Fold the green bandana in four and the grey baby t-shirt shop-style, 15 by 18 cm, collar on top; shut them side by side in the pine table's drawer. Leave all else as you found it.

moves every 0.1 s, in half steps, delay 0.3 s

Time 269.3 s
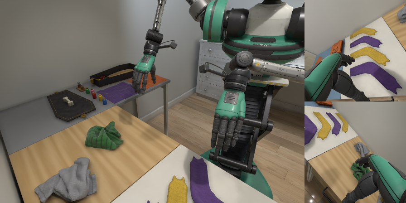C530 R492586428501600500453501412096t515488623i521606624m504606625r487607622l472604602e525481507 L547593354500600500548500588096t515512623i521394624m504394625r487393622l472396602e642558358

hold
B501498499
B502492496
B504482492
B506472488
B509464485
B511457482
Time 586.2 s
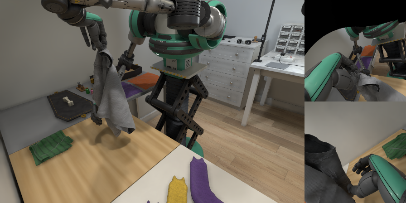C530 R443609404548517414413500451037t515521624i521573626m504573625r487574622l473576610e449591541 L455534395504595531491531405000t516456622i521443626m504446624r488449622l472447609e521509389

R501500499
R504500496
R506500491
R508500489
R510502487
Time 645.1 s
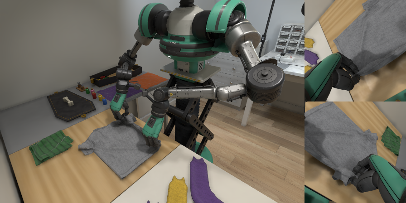C530 R459630432523594525437534431000t516543622i521557625m504556624r488553622l472556609e454586523 L496634392525594522571466562000t517457622i521442625m504443624r488447621l473445609e580560367

R476502482517502486500 L490502487515498484500
R477504480517502486500 L489504489515498484500
R479506479514502486500 L489504489515498484500
R479508479514502486500 L489504489513498484500
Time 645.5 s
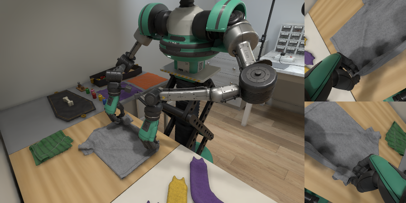C530 R455629429533588535440548436000t516543622i521557625m504556624r488553622l472556609e452586514 L494634391536588532565452558000t517457622i521442625m504443624r488447621l473445609e574560366

R479508482514500486500 L490504490511500486500
R482508485513500487500 L491504492511500486500
R484512485511500489500 L491506492511500489500
R484516485511500491500 L491508492511500489500
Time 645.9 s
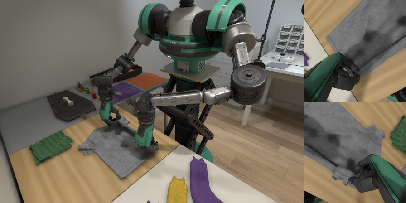C530 R451630425542579544445561443000t516543622i521557625m504556624r488553622l472556609e451584504 L492634389545580541559439554000t517457622i521442625m504443624r488447621l473445609e568560367

R484520485513500490500 L491510492510500487500
R486520486510500490500 L493510493508500489500
R487520490508500491500 L494510494508500491500
R490516493507500493500 L496508496507500493500
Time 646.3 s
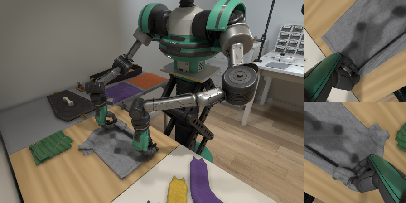C530 R448632422548572550450570448000t516543622i521557625m504556624r488553622l472556610e451582495 L490635387552572547553430548000t517457622i521442625m504443624r488447621l473445609e562561369

R494512494506500494500 L497504497506500494500
R496508496 L499502499
L500500500501500499500
hold
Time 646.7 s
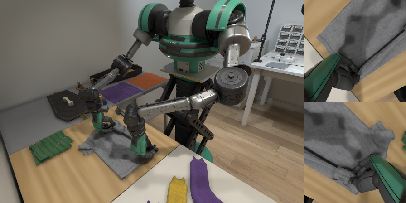C530 R445636420553565555455576453000t516543622i521557625m504556624r488553622l472556610e452580488 L489637386556565551548424544000t517457622i521442625m504443624r488447621l473445609e557563371

hold
hold
R500498500t501507498i500494498m500499500r500501500 Lt500492497i500507498m501501499r500499500l500499500
Rt500499500i500499499m500501500r500504500l500504500 L499498499t499500500i500502499m501499500r500496501l500496500
R500496500t499490502i500505500m500506501r500508500l500506500 L499496499t498510502i500496500m500494501r500491501l500494500
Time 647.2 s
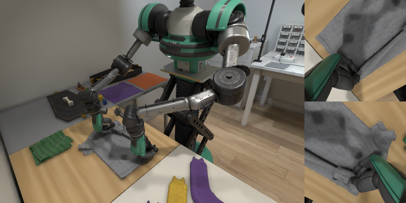C530 R445637419553564555456576453000t516543622i521557625m504556624r488553622l472556609e452579486 L489637386557564551548423543000t517457622i521442625m504443624r488447621l473445609e556563371

R500494500t499488502i500506500m500507501r500509500l500506500 L500494500t498513502i500494500m500494501r500491500l500494500
Rt499489502i500506501r500507500l500507500 Lt499512502i500494501l500493500
Rt500495501 Lt500506501i500497501
L500500500t500501500
hold
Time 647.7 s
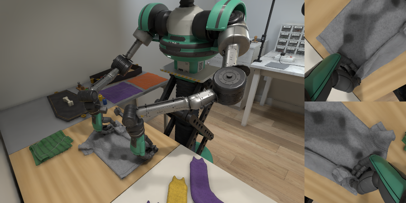C530 R445636419553564555456576453014t515533624i521562625m504562625r488562622l472562610e452579486 L489637386557564551548423543014t515467624i521438625m504438625r488438622l473438609e556563371

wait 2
R499500499
R497498497 L499498499
R496498496499500501500 L496498496499500501500
R494496494 L493496493
R490496490497500503500 L491494492497500503500
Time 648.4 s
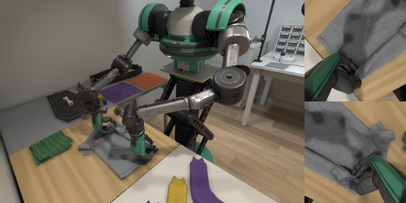C530 R445636419553564555456576453018t515530624i521563625m504564625r488564622l472566610e452579486 L489637386557564551548423543018t515470624i521436626m504437625r488436621l472434609e556563371

R487494487497500503500t500498500i500502500m500502500r500502500l500502500 L489492489497500503500t500502500i500498500m500498500r500498500l500498500
R486492486496500504500 L487490487494500506500
R486488486493500507500 L486488486493500507500i500499500
R483482483487500513500 L484486485487500513500e508484489
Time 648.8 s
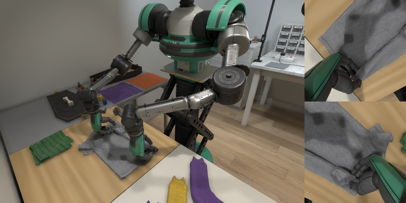C530 R444635418552566555455576452018t515530624i521563625m504564625r488564622l472566610e452579485 L488636385556565551548424544018t515470624i521436626m504437625r488436621l472434609e555562371

R480478483483500517500 L483482483486500517500
R479476482482500519500e485496521 L484478482483500520500
R479476482482500519500t500497500i500503500m500503500r500503500l501503500 L483476480483500520500t500503500i500497500m500497500r500497500l500497500
R477476480480500517500t500493500i500507500m500507500r500507500l501507500 L483478477482500519500t500504500i500496500m500496500r500496500l500496500
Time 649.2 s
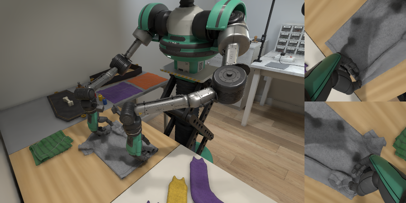C530 R440633415549571551451571449022t515528624i521565625m504565625r488566622l472568610e451578485 L485634382552571547552429548022t515471624i521435626m504435625r488435621l472433609e555561370

R479478482479500519500 L481482479480500520500
R477480483479500519500 L481484479482502521500l500498500
R480482483480498520500 L480484480480502523500
R477482483480498520500 L481484479480502523500
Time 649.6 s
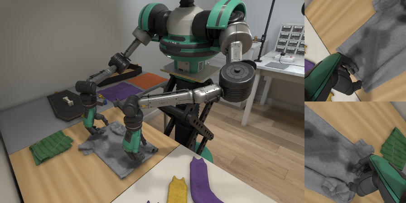C530 R436629411539582541443557440028t515525624i521569625m504569625r488569622l473571610e448577489 L481630377542582538561443555026t515474624i521432626m504432625r488432621l472430609e559558368

R477482483479498521500 L481484479482502521500
R479484485480498517500 L483488480483500520500
R482488487483498514500 L484490485485500516500
R487490490487500513500 L487494487487500513500
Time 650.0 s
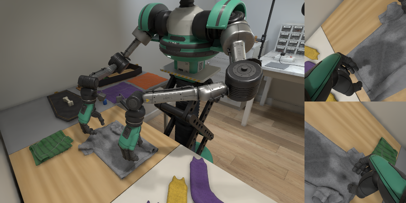C530 R431626406527592529437539433036t515521624i521572625m504572625r488573622l473575610e447578493 L476627373529592526569461561029t515475624i521431626m504431625r488431621l472428609e563556366

R491494494490500510500 L491494492492500509500
R496496496 L496498496494500506500
hold
hold
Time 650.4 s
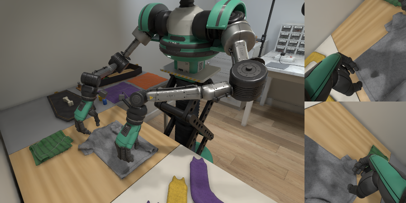C530 R426623403516597518434524429036t515521624i521572625m504572625r488573622l473575610e446578497 L473625369518597516573476564029t515475624i521431626m504431625r488431621l472428609e566556366

hold
R496500496499500501500t500503500i500499500r500498500l500498500 L496500496499500501500
R490500490496500504500t501508499i500497500m500499500 L490500490499502504500
R483502483493500507500t500503500i500499500 L484504485496502507500
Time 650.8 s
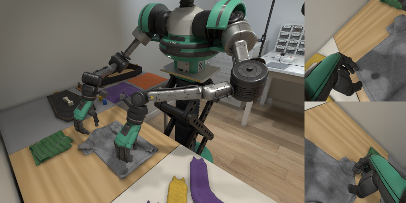C530 R426623403514598515434521428036t515521624i521572625m504572625r488573622l473575610e446579497 L472625368516598513573480565029t515475624i521431626m504431625r488431621l472428609e566556366

R479504479492498509500t500499500i500499500m500498500 L479506482492502509500
R476508473489498509500 L477510480489500511500
R476512473487498510500i500499500 L476512479490500513500t500501500i500499500m500499500r500499500
R477516475489498511500m500499500 L477516480490502513500
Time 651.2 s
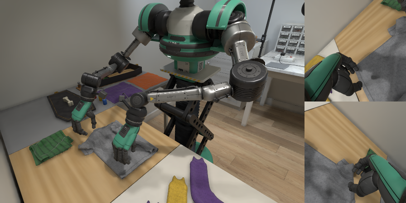C530 R423623400511599512433516427030t515526624i521571625m504572625r488571622l473573610e447578497 L470626366513599511575483564029t515475624i521431626m504431625r488431621l472428609e566557366

R483516477489498511500 L479516485489502511500e493506504
R484520479492500509500 L482524487492500509500e489506506
R486526480494500506500 L483528489494500506500
R487528485496500504500 L487530490497500503500
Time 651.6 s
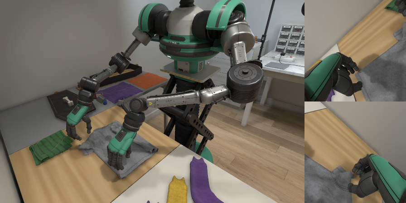C530 R418626394504600505434506426031t515524624i521570625m504570625r488571622l473573610e447579495 L464629361505600504576494564031t514476624i521430626m504430625r488430622l472428609e565559367

R493528490 L491528494497500503500
R497524497 L497522497
R501520499 L500518500
R501516501 L500514500
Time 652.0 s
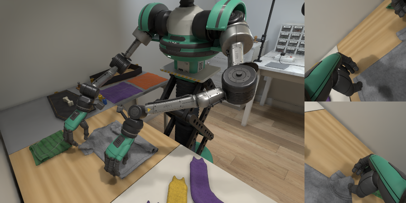C530 R415631391500600501434501425031t515524624i521570625m504570625r488571622l473573610e449579492 L461634359501600501576499565031t514476624i521430626m504430625r488430622l472428609e562561368

R500512500 L500512500
R500508500 L500508500
R500506500
L500502500
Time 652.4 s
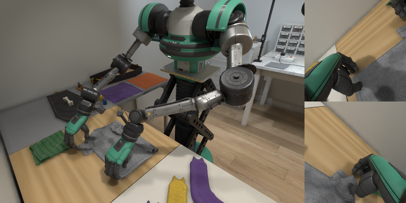C530 R415635390500600501433501425031t515524624i521570625m504570625r488571622l473573610e450580492 L461638359500600500576500565031t514476624i521430626m504430625r488430622l472428609e561563370

hold
hold
hold
R500500500
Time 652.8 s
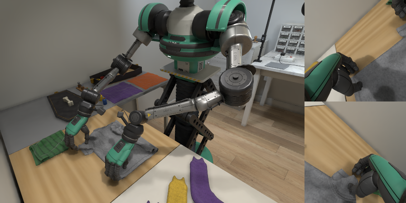C530 R415636390500600501433501425031t515524624i521570625m504570625r488571622l473573610e450580491 L461639359500600500576500565031t514476624i521430626m504430625r488430622l472428609e561563370

R501502501
R501506501 L501500501
R501508501 L501502501
R501510501 L501504501
R501510501 L500504500
R501512501 L500504500
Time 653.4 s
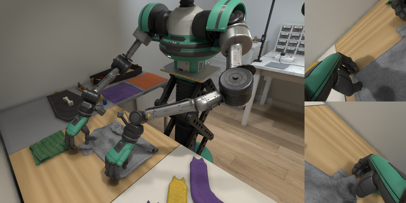C530 R415637390500600501433501425031t515524624i521570625m504570625r488571622l473573610e451580492 L461639359500600500576500565031t514476624i521430626m504430625r488430622l472428609e561563370

R501510501 L501504501
R501510501 L501504501
R500508500 L501504501
R500506500 L500506500
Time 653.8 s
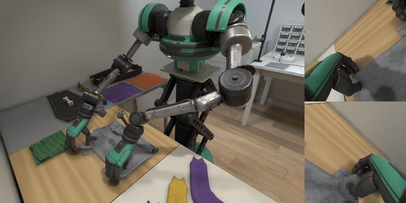C530 R415639391500600501433501425031t515524624i521570625m504570625r488571622l473573610e451581491 L461640359500600500576500565031t514476624i521430626m504430625r488430622l472428609e561564370

R500506500
L500504500
L500506500t501500501
Lt501501501
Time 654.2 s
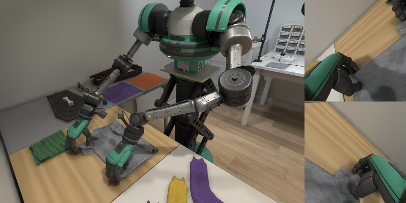C530 R415640391500600501433501425031t515524624i521570625m504570625r488571622l473573610e452581491 L461641359500600500576500565031t514476624i521430626m504430625r488430622l472428609e561564371

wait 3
R501506501t500502500i500499500m500499500r500498500l500498500 L501506501t501499500i500501500r500502500l500501500
Rt501503500r500494500l500494500 L503506503t501497500i500504500m500503500r500503500l500503500
R501508504t501501500i500498500m500498500r500497500l500499500 L504506501t501496499i500503499m500501499r500506500l500506500
R503506506t501501500i500499500m500500501r500496500l500496500 L506506503t501491498i500505499m500503499r500506500
R503506506t501506499i500497499m500499500r500497500l500497500 Lt501497500i500503500m500504500r500502500l500502500
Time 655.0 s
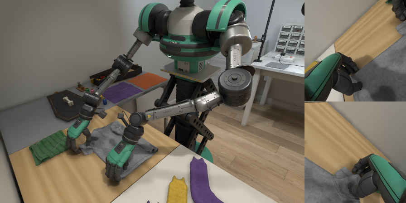C530 R416640391500600501433501425031t514524624i521569625m504569625r488570622l473572610e452581491 L461641359500600500576500565031t514476625i521430626m504430625r488430622l472428609e560564371

R503506506t500502501i500496500m500496500l500496500 L503506503t501496499i500502500m500501500r500502500l500502500
Rt500502501m500494500 L504504501t501491498i500505499m500502500r500502500l500503500
R501506504t500502501i500497501r500498500l500498500 L504506501t502485496i499508498m500504499r500504500
Rm500499500r500497500l500498500 L503504500l500502500
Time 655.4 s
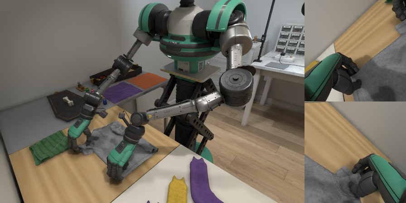C530 R416641391500600501434501425026t515527623i521567625m504569626r488565622l473567610e452582492 L462641360500600500576500565020t515470623i521435625m504433625r488436622l472434609e561564370

R501508504t501506499i500496499m500498499r500495500l500495500 L501502501i500505499m500504499r500503500l500502500
R501508504t502513496i500493497m500495498r500495500l500495500 L503502503t500495499i500505499l500503500
R501508504t502517495i500491497m500494498 L503502503m500503500r500502500
R501506501t501513496 Lt500495499i500506499r500502500l500502500
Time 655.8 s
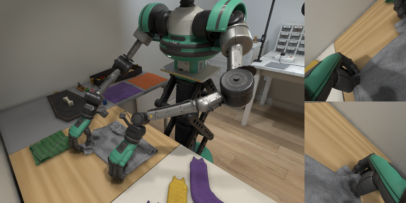C530 R417640392500600501433501425017t515531624i521563626m504563625r488562622l472564610e452582493 L463641360500600500576500565004t516458621i520441624m504438624r488440622l472437609e562564370

Rr500499500l500499500 Lt501494498m500503500r500503500l500502500
Rt501508497m500497499r500498500l500498500 Li500507498m500503499l501503500
Ri499494499 Lt500495498r500502500
Lt500497499i499505499m500501500
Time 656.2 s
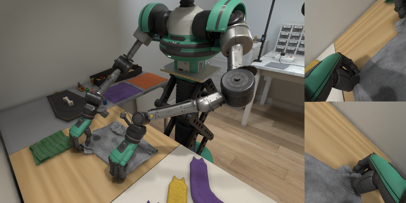C530 R417641392500600501433501425003t516540622i521558624m504559624r488558622l472560610e452582493 L463641361500600500576500565002t516458621i521442624m504440624r488442622l472440609e562564370

Rt501507498 Lt500499500i499504499r500501500l500501500
Rt501506499i500495499m500497500r500499500l500499500 Li500503499
Rt501504499i500497499m500498500 Lt499501500r500501500l500501500
R500504503500500500500t500503499r500498500l500498500 Lt499502501i500502500
Rt501509497i500493498m501496499 L501502501t500497499i500504499m500501500
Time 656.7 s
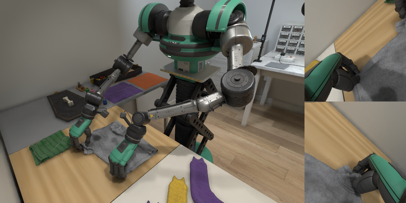C530 R417641392500600500433500425003t516540622i521558625m504558624r488555622l472557610e452582493 L463641361500600500576500565002t516459622i521442625m504441624r488445622l473443609e562564370

Rt501511496 L504502504t501491497i499507498m500503499
R501504501i500492497 Lt501489496i499508497r500501500
Rm500496498r500499500 Lm500503499l500501500
Rt501511496l500499500 Li500508497
Lm500503499r500501500
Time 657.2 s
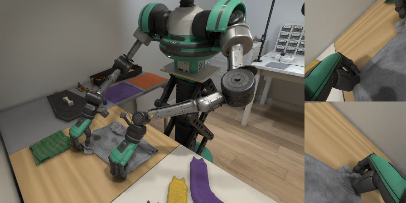C530 R417641392500600500433500425002t516540622i521558625m504558625r488554622l472556610e452582494 L463641361500600500576500565001t516459622i521443625m504442624r488445622l473444609e563564370

hold
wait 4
R501500501499500501500 L501500501499500501500
R501494501 L501494501
R501488501496500504500 L501488501497500506500t501490496
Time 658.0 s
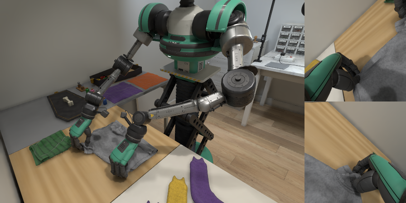C530 R417641392500600500433500425002t516541622i522558625m504558625r488553622l472555610e452582494 L463641361500600500576500565000t516458622i521443625m504443624r488447622l473445609e563564370

R501480501493500504500 L500482500496500507500
R504474504490500507500 L504484501492500509500
R506472506489500509500 L504482504489500511500
R510474510490500510500e495504531 L507486507489500514500
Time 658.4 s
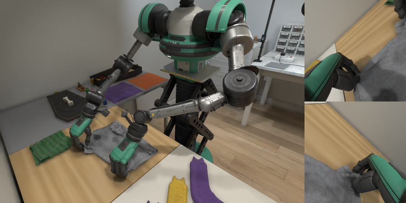C530 R417639393498600498433497425002t516540622i522558625m504557625r488553622l472555610e452583495 L464640361498600498576503565000t516458622i521443625m504443624r488447622l473445609e564564370

R513472513489500511500 L509486508487502516500
R516476513489500511500 L510490510487502516500e525504500
R516478515487500510500 L510492510487500516500i499509497
R516480518489500509500 L509492508489500514500
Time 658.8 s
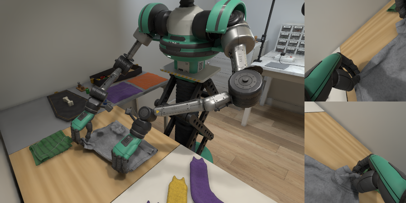C530 R418634394492599491434488426002t516541622i522558625m504557625r488553622l472555610e451584500 L464636362489599491575514564000t516458622i521443625m504443624r488447622l473445609e568565370

R519480518490500510500 L510494510487500513500
R520482520490500510500 L510494507487500513500i500509497
R521486521490500510500 L510496510489500514500
R520492522490500510500 L510496507489500514500
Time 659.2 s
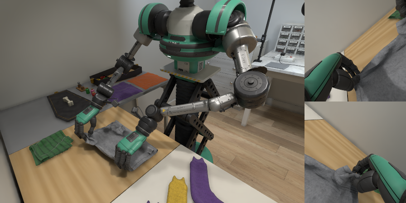C530 R421629397485597483435477428002t516541622i522558625m504557625r488553622l472555610e452585508 L466635363479596483574527562000t516458622i520443625m504443624r488447622l473445609e573566370

R520496520489500509500 L510498510489500514500l500501500
R521500521490500507500 L510500510490500513500t501490496
R523504522492500509500 L510502510490500513500
R523504522492498509500 L510504510489500511500
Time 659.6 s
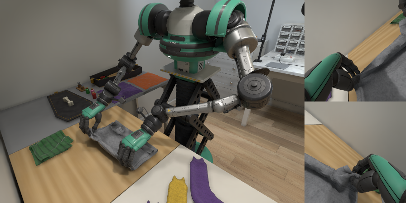C530 R425627401478595476437468430002t516541622i522558625m504557625r488553622l472555610e454587515 L467633365470592475571539559000t516458622i521443625m504443624r488447622l473445609e577569372

R524506521492498509500 L510504510487500513500
R523506522492500509500 L510502510489500514500
R524508521492500509500 L510504510490500513500
R521506521490500507500e517504528 L509504508490500513500e504508507
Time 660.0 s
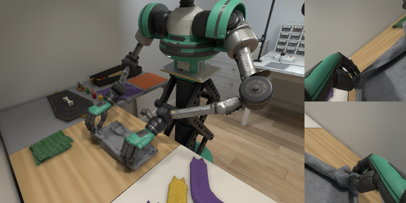C530 R429627405473591470439460432002t516541622i522558625m504557625r488553622l472555610e458589521 L469634366463587468567549556000t516458622i521443625m504443624r488447622l473446609e580572374

R520510520492500506500e514502525 L509506508490500510500
R520512520493500507500 L507504507490500510500
R520516517494500506500 L509506508492500509500m500503499
R519518518494500506500 L509508508493500510500
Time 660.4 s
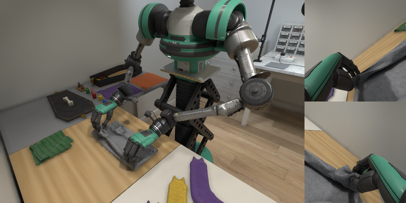C530 R433628409468588464441452435002t516541622i522558625m504558625r488553622l472555610e462590527 L471634368455581462562559552000t516458622i521443625m504443624r488447622l473446609e582574376

R519520518494500506500 L509510508493500510500
R517520517494500506500 L506508508493500510500
R514518511493500504500 L504508507493500507500
R510514510 L504506504494500506500
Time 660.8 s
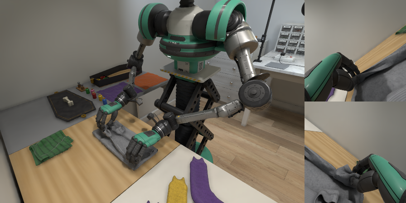C530 R437631412465585461443447437002t516541622i522558625m504558625r488553622l472555610e466591532 L472635369450575458558566549000t516458622i521443625m504443625r488447622l473446609e583576377

R507510507497500503500
L501502501499500501500
R501502501
hold
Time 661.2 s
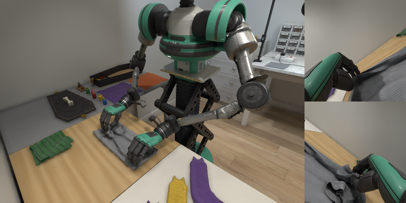C530 R440634415462582458445443439002t516541622i522558625m504558625r488553622l472555610e470592534 L473637370446571455554570546000t516458622i521443625m504443625r488447622l473446609e583578379

L500500500
R500500500
hold
R499500499
R497500497 L499500499
R496500496
R494502494 L497500497
